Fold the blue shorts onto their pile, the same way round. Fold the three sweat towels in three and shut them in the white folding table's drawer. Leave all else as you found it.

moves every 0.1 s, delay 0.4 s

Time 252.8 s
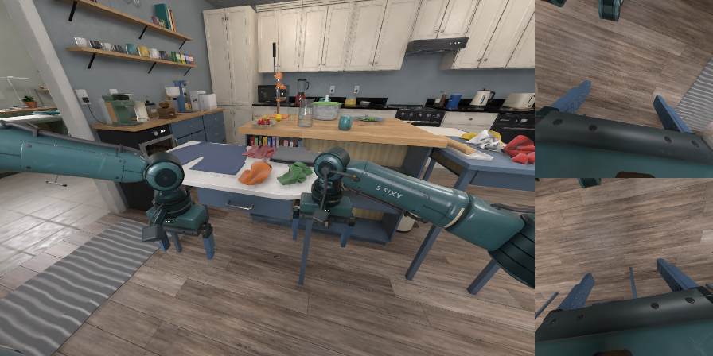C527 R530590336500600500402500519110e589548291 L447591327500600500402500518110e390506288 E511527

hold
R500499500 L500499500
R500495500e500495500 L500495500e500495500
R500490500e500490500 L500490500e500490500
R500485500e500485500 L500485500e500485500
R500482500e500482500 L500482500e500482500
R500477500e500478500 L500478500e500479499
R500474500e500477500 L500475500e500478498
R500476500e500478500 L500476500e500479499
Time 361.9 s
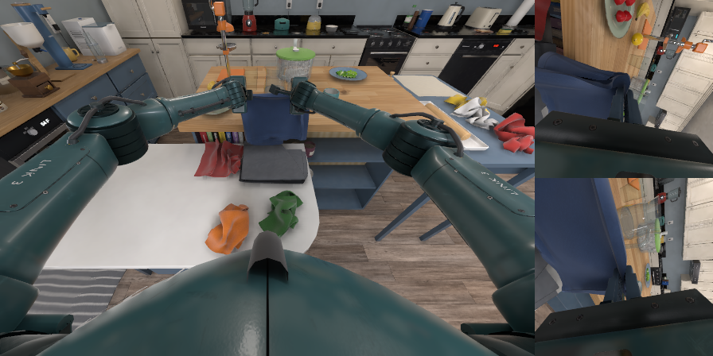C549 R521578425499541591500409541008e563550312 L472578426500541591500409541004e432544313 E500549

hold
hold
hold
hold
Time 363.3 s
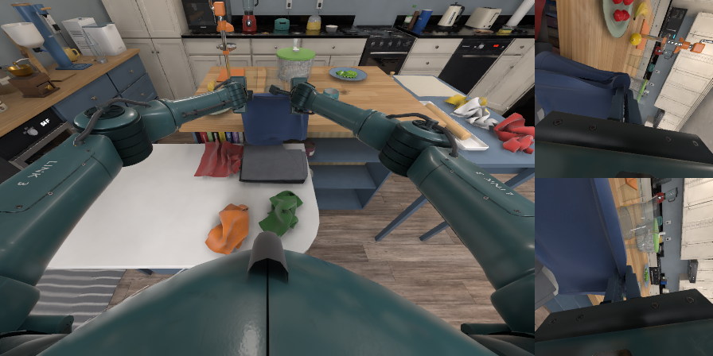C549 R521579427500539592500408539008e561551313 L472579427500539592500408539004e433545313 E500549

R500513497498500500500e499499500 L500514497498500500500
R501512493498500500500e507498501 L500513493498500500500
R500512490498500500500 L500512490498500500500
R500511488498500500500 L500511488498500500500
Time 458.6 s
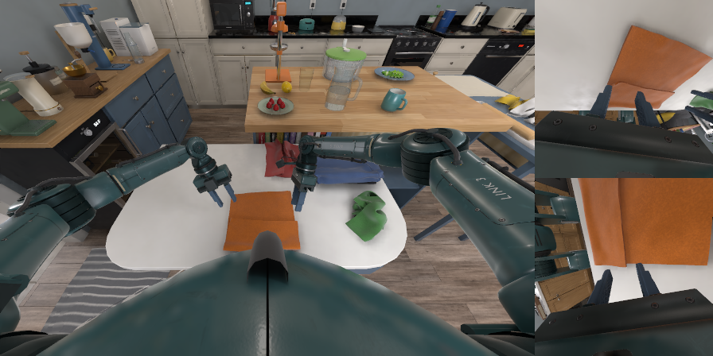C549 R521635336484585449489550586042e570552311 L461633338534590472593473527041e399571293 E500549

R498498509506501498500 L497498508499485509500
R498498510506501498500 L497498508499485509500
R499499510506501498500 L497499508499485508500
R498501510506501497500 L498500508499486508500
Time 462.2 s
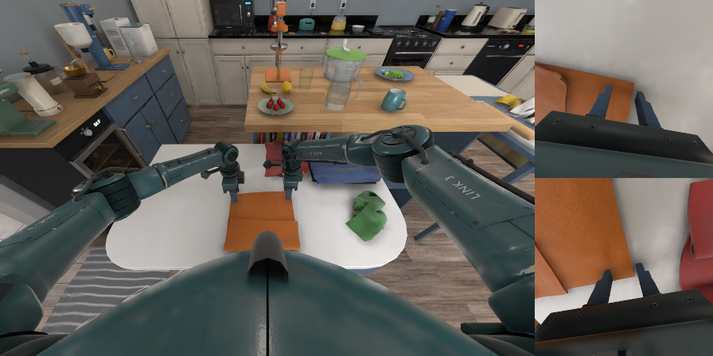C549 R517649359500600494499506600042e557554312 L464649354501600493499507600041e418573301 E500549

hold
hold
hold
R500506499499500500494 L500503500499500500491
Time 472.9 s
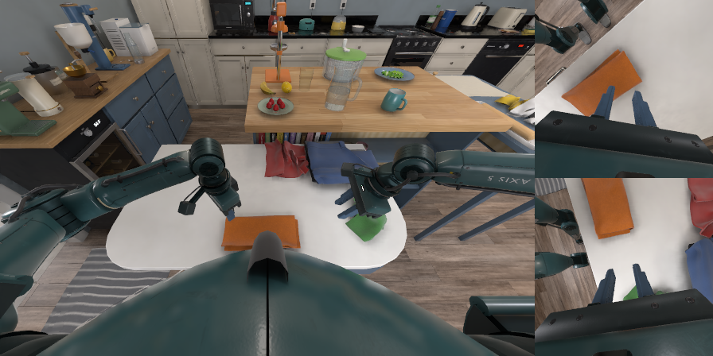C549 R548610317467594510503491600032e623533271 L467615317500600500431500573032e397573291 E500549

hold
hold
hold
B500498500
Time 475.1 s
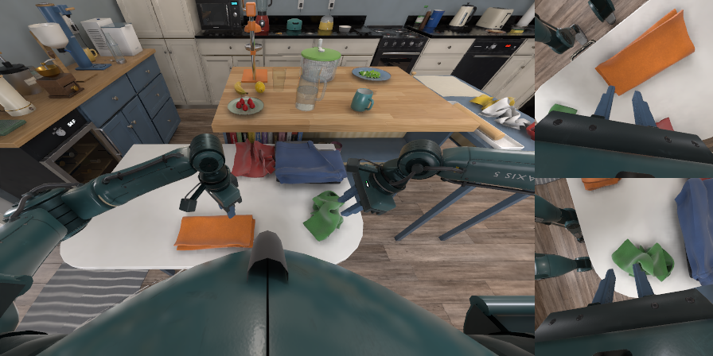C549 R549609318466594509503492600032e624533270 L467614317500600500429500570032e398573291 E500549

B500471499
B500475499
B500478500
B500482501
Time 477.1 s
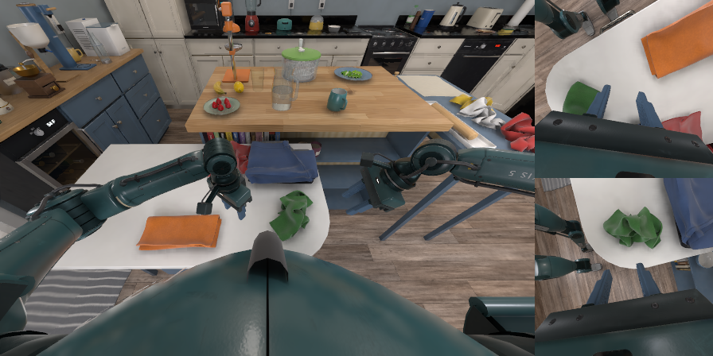C549 R553606320452587508505493600044e627535262 L475619319500600500418500557046e405577293 E500549

R512490507500500513500 L524516506500485500500
R512490507500500513500 L523516506500485500500
R512490507499501513500 L522516505500486500500
R512490507499501514500 L521517504500486500500
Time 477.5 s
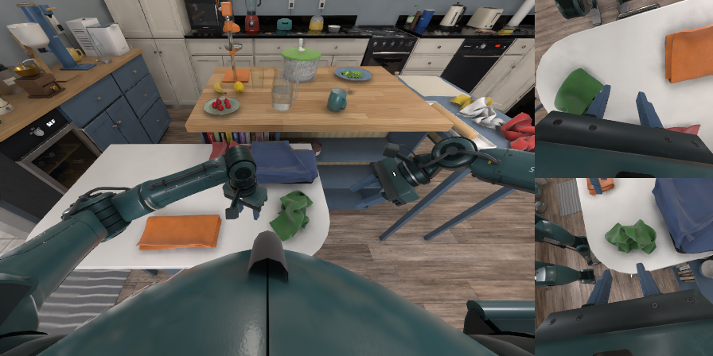C549 R558602323437577507506496600044e629537257 L484625321500600500408500538046e415581295 E500549

R512490507499500513500 L519517504501486500500
R511491506499500512500 L518517504501487499500
R509492506500500510500 L515514503500489499500
R507494504500500507500 L511510502500492500500
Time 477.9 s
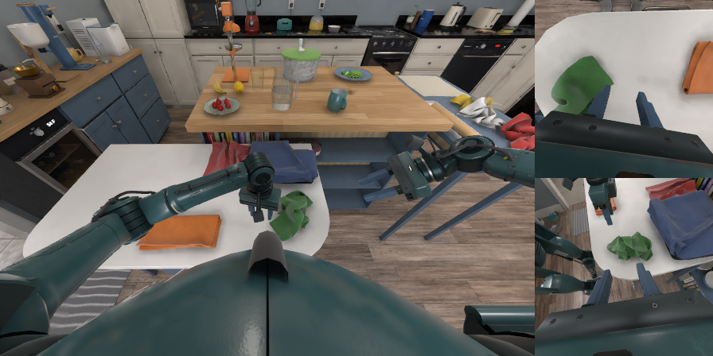C549 R563598326425566507507498600044e629538256 L492631323500600499402500521046e422584295 E500549

R504496502500500504500 L508506502500495500500
R502498501 L504504501500497500500
R500500501500500501500
R500500500
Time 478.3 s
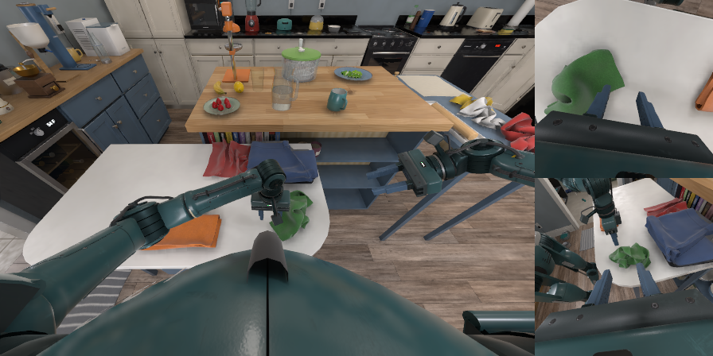C549 R567595329415552507508500600044e629539256 L500638325500600500400500502046e431588294 E500549

hold
hold
hold
L500502500500499499500
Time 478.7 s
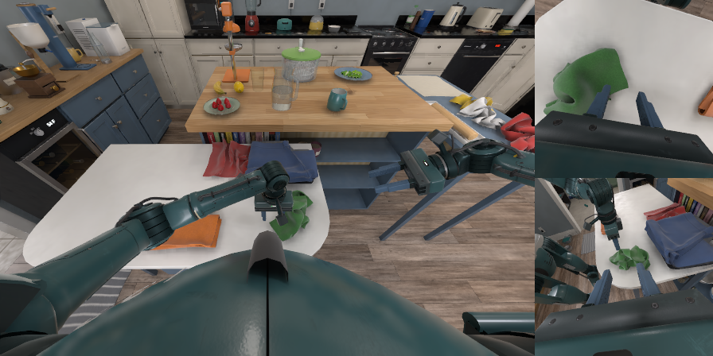C549 R568594329414550507508500600044e629539257 L501639325500600500400500499046e433588294 E500549

L501505501500498499500
L501508501500497498500
L502510502501497498500
L501512502501496498500
L502513502500496497500
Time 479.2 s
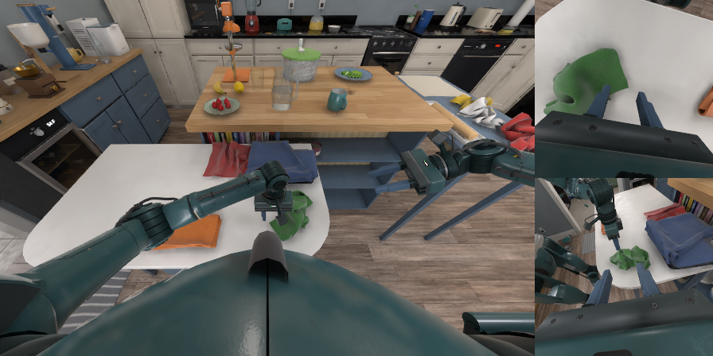C549 R568594329414550507508500600044e629539256 L501639325500600500400500499046e432588294 E500549

L502514502500496497500
L502513503500496497500
L502511502500496497500
L502509501500496498500
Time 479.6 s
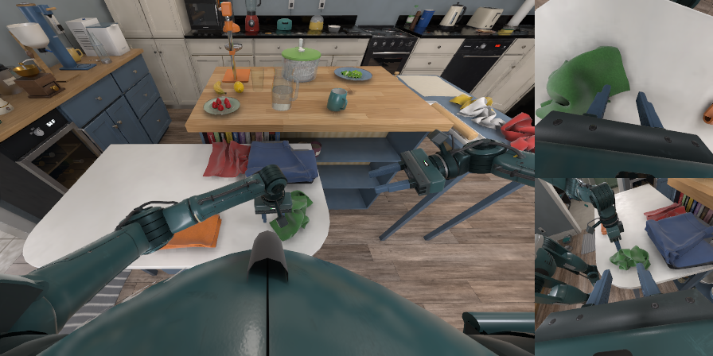C549 R568594329414550507508500600044e629539256 L501643326503600501400503494046e432590292 E500549

L501507501501497498500
L501505501
hold
R500501501
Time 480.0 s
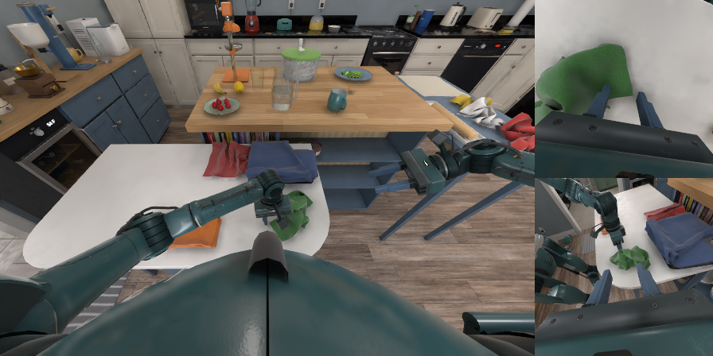C549 R568594329414550507508500600044e629539256 L502649326507600500401507488046e432593290 E500549

hold
hold
L500504500
L500505500500500499494
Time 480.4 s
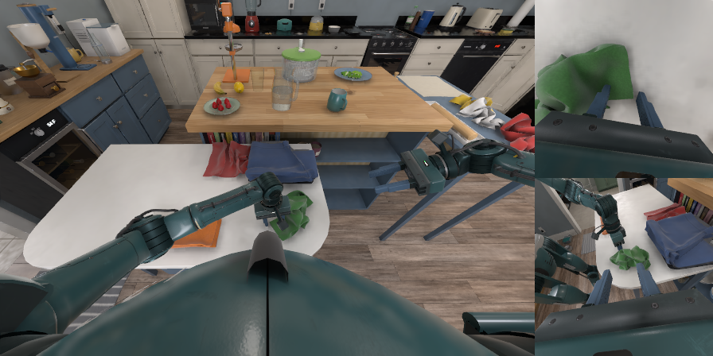C549 R568594329414550507508500600044e629539257 L503650327508600501401509486046e432593290 E500549

hold
L503504500500500499500
L503504500500500499497
hold
L503504500
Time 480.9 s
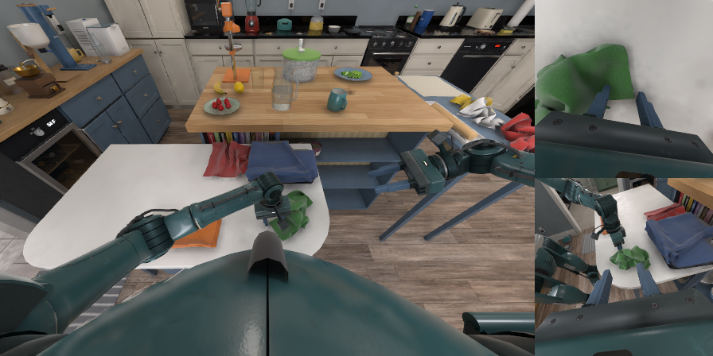C549 R568594329414550507508500600044e629539257 L502650327508600501401508486042e432593290 E500549

L503504500500500498490
L504504500500500498490
L504504499500500499503
L504504499500501499496
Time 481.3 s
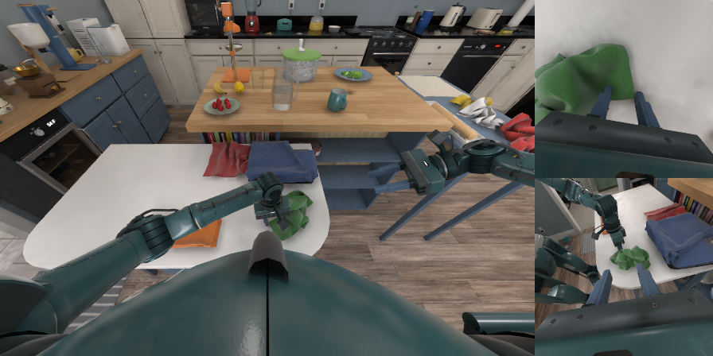C549 R568594329414550507508500600044e629539257 L502650327507600501401507485040e433593290 E500549

hold
L503504499
L502504499500500499500
L502504499500500499490
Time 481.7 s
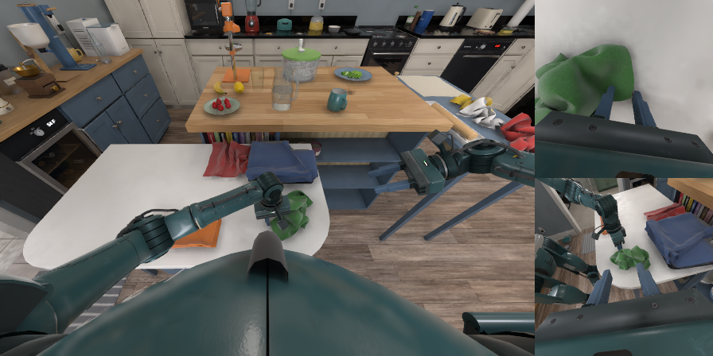C549 R568594329414550507508500600044e629539257 L503650327508600501401508485034e433593290 E500549

L503504499500500499490
hold
L501504499500500500503
L500504499500500500495
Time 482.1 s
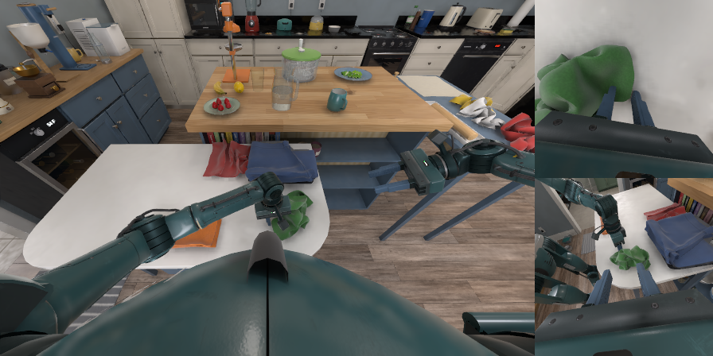C549 R568594329414550507508500600044e629539257 L503650327508600501401508485028e433593290 E500549

L500504499
hold
L500504499499500501492
L500504499499500501492
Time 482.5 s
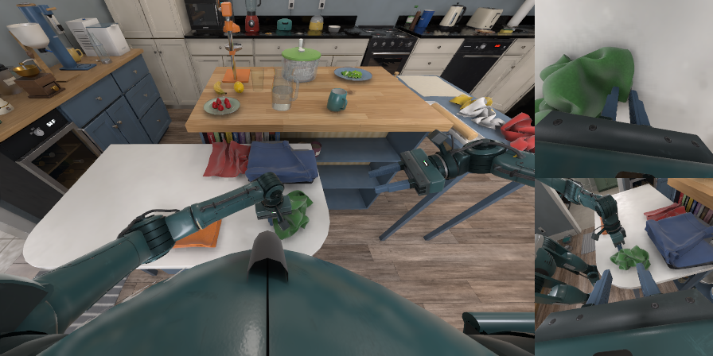C549 R568594329414550507508500600044e629539257 L504650327509600502402509485020e433593289 E500549

L500505498499500501494
L501505498500501500495
hold
L500505498499500501500
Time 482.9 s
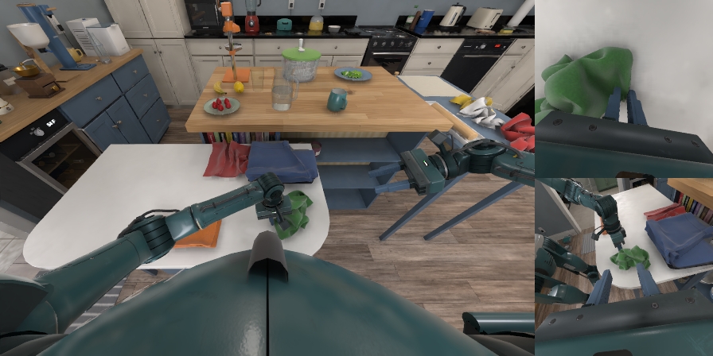C549 R568594329414550507508500600044e629539257 L504650327509600502402509485011e433593289 E500549

hold
hold
hold
hold
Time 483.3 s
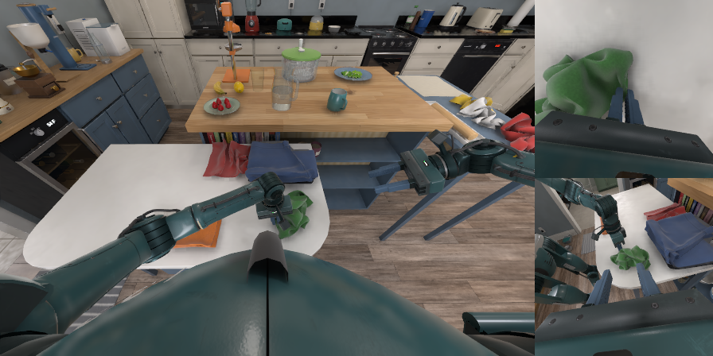C549 R568594329414550507508500600044e629539257 L504650327510600502402510486006e433593289 E500549

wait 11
L500499498499501500500e498497503
L500492498499502500500
L501482500500503500500
L502474500500503500500
L502470500500504500500
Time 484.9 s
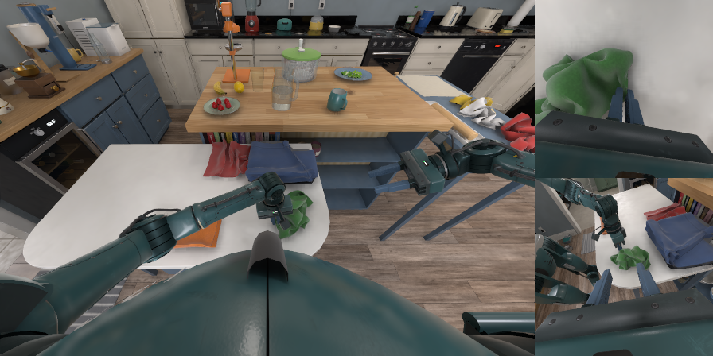C549 R568594329414550507508500600044e629539257 L504650327509600501401509486006e433593290 E500549

L503468501500504500500
L503468501500504500500
L503467501500504500500
L502467500500505501500
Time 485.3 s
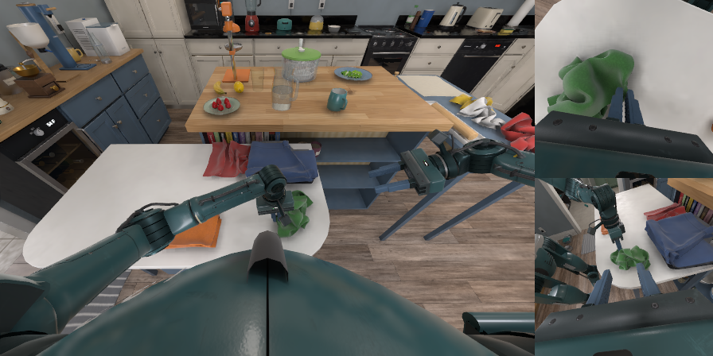C549 R568594329414550507508500600044e629539257 L505642327509600501401509489006e433591292 E500549

L502467500500505500500
L501468500500504499500
L500468501501504498500e498486510
L500467501502504497500e493479513
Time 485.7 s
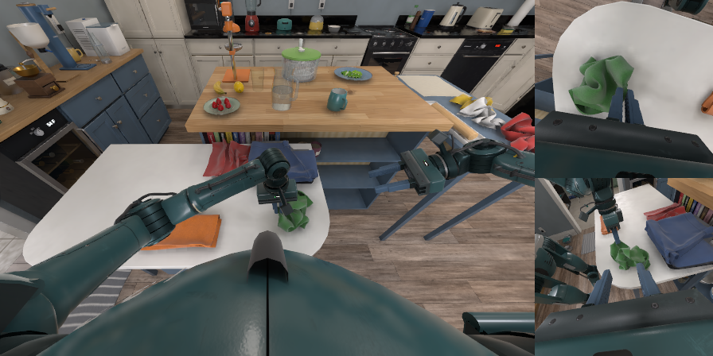C549 R568594329414550507508500600044e629539257 L506628327509600501401509495006e433587295 E500549

L500467501503504497500e490477514
L499468500502503497490e489475514
L499468500502503497500e490477511
L499467501502504496500e491478509
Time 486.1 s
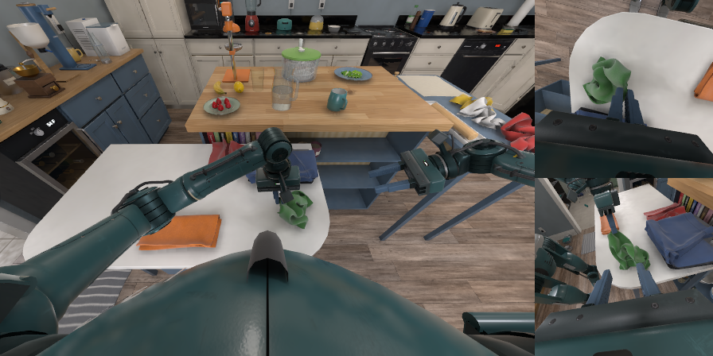C549 R568594329414550507508500600044e629539257 L506612328512599502401512502006e432579301 E500549

L499467501502504496500e491476509
L499467501503504496500e492476509
L499467501503504496500e494480507
L498468500502504496500e492478506
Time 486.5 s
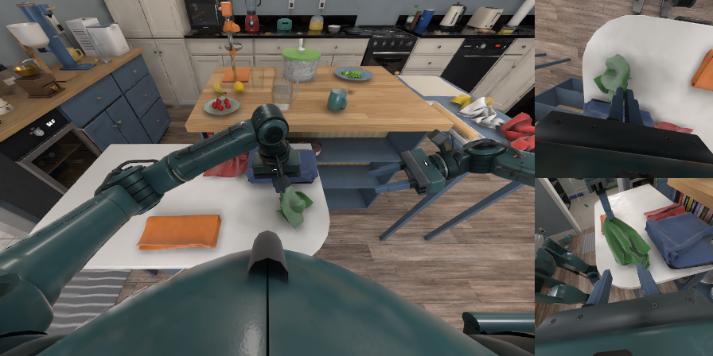C549 R568594329414550507508500600044e629540256 L506600328516599505401516506005e429572305 E500549

L496468500502504496500e490476505
L493469502504505497500e489480503
L491469502505507497500
L488471503505509497500
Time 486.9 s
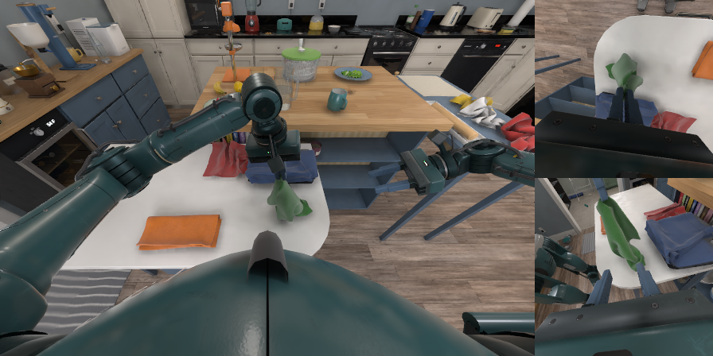C549 R568594329414550507508500600044e629539256 L505585328522597507403521513005e425560309 E500549

L486472503506511497500
L483472503507511497500
L482473503507511497500
L482473504507511497500e481485496
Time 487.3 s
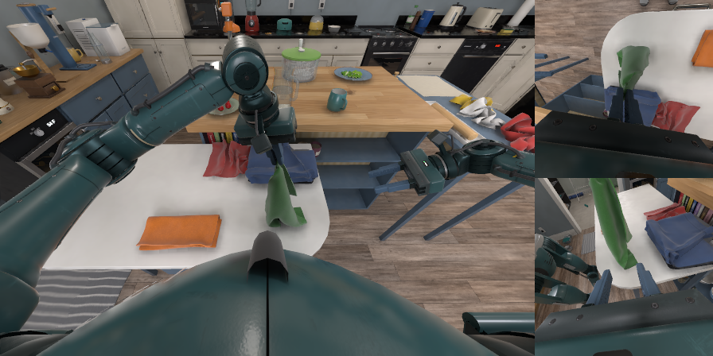C549 R568594329414550507508500600044e629539257 L502573329527596511405524521005e422554310 E500549

L482473504507511498500e476479494
L482472503507511498500e476480493
L482473503507511497500
L482474503507511497500
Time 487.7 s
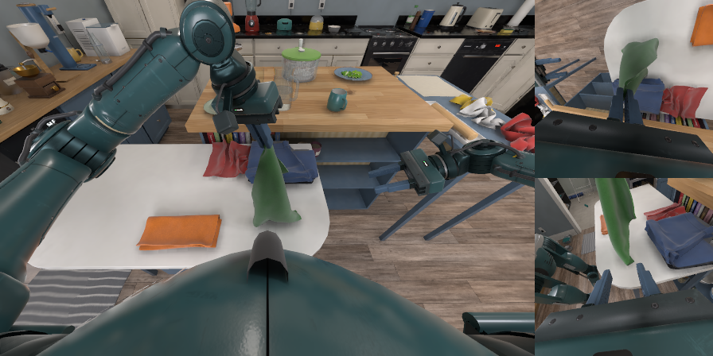C549 R568594329414550507508500600044e629539257 L495562330533593515411525538005e415550309 E500549

L482473504507511497500
L484476503506510498500
L487480502505508498500
L491485501504506499500
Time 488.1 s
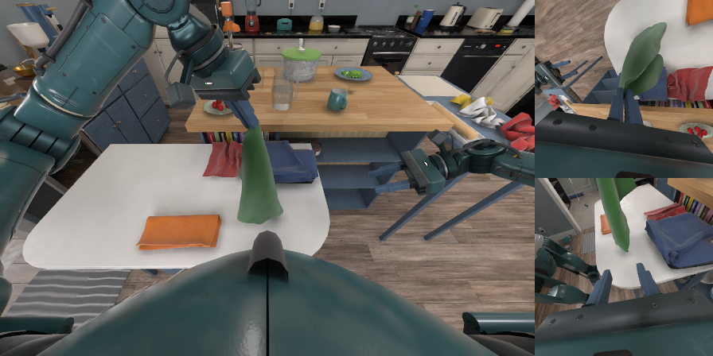C549 R568594329414550507508500600044e629539256 L487549332540589519421524556005e405541305 E500549

L494490501503504499500
L497495501
hold
L500500500500501500500
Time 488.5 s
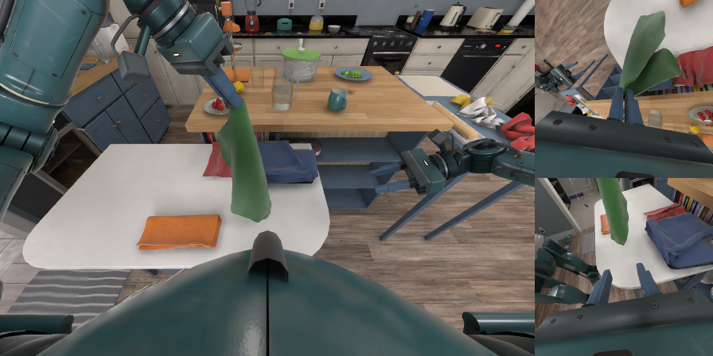C549 R568594329414550507508500600044e629539256 L481540333545587521429521567005e401539303 E500549

hold
hold
hold
hold
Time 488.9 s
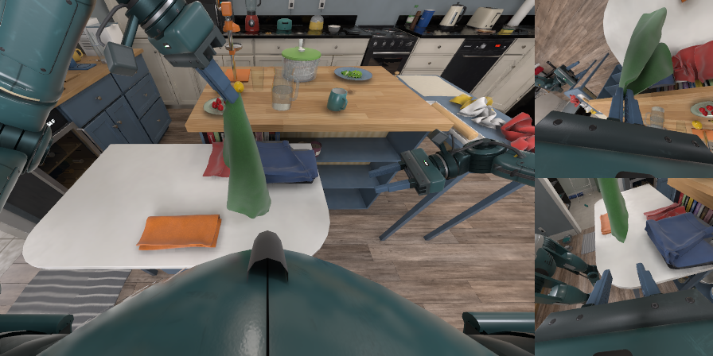C549 R568594329414550507508500600044e629539256 L480539333546586521430520568005e400539303 E500549

hold
hold
hold
hold
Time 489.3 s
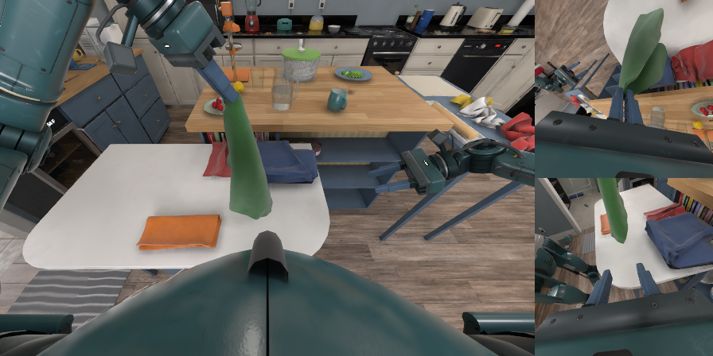C549 R568594329414550507508500600044e629539256 L480539333546586521430520569005e400539303 E500549

hold
hold
hold
hold
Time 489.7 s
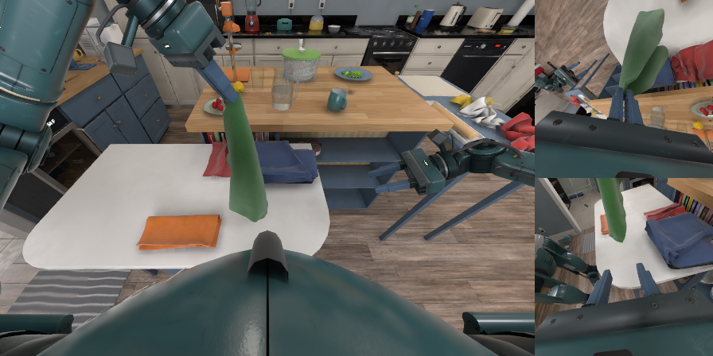C549 R568594329414550507508500600044e629539256 L480539333546586521430520569005e400539303 E500549

hold
hold
hold
hold
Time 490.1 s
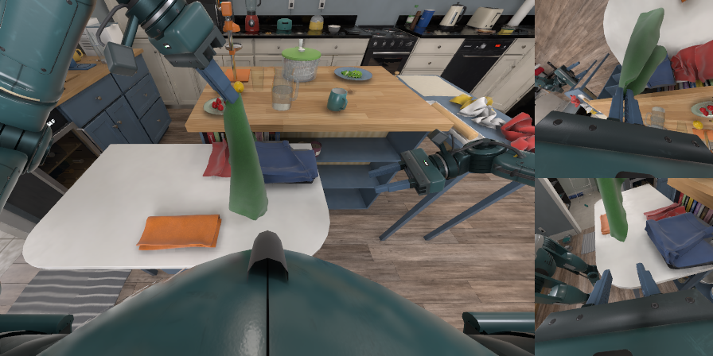C549 R568594329414550507508500600044e629539256 L480539333546586521430520569005e400539303 E500549

hold
hold
hold
hold
